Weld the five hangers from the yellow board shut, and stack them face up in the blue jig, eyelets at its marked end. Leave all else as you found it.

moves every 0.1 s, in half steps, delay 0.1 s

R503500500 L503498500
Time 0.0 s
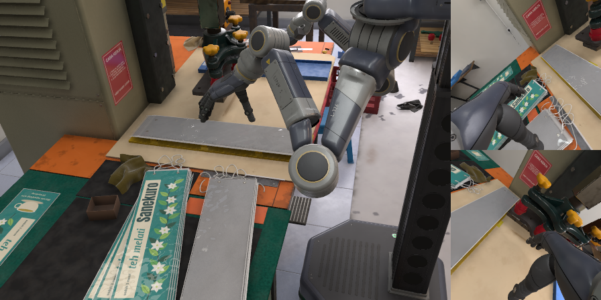C537 R532664571500600500405500530096t515488623i521606624m504606625r487607622l472604602e610667552 L493646480500600500595500469096t515512623i521394624m504394625r487393622l472396602e534636407

B498498500
B492494500
B485488500
B477483500
B470477500
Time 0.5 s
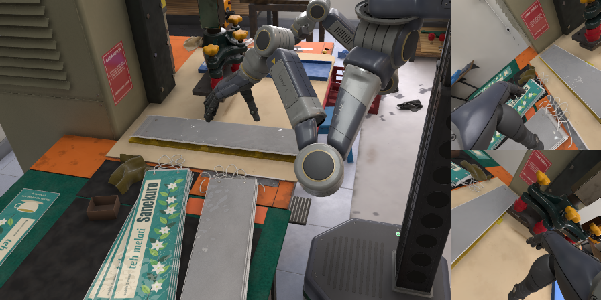C537 R537664573500600500405500530096t515488623i521606624m504606625r487607622l472604602e614667553 L497647482501600500595499469096t515512623i521394624m504394625r487393622l472396602e538636408

B464472500
R503498503 B459468500
B454465499
L501500501 B451463499
B449461500
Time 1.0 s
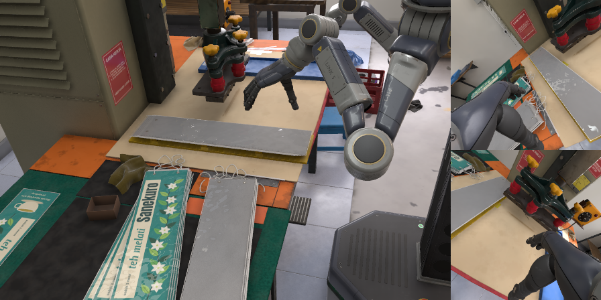C537 R564664583500600500405500531096t515488623i521606624m504606625r487607622l472604602e639667562 L524646492500600500595500469096t515512623i521394624m504394625r487393622l472396602e563636417

B447459500
B447459500
B448460500
B450462500
B453464499
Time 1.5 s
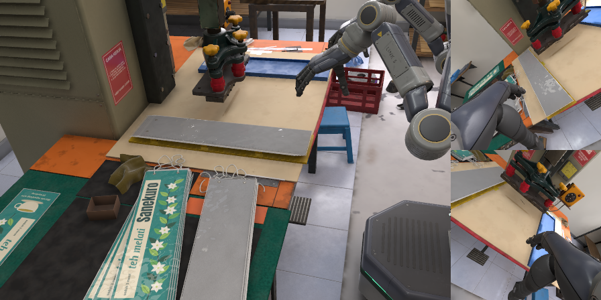C537 R595664594500600500405500531096t515488623i521606624m504606625r487607622l472604602e674667575 L556646503500600500595500469096t515512623i521394624m504394625r487393622l472396602e597636430

B457467499
B462471500
B468475500
B474480500
B481486500
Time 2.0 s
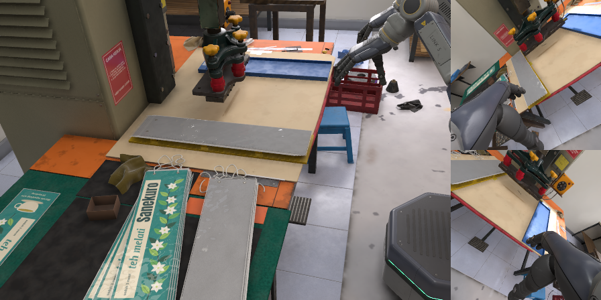C537 R625664605500600500405500531096t515488623i521606624m504606625r487607622l472604602e701667584 L585646514500600500595500469096t515512623i521394624m504394625r487393622l472396602e624636439

B489492500
hold
hold
hold
hold
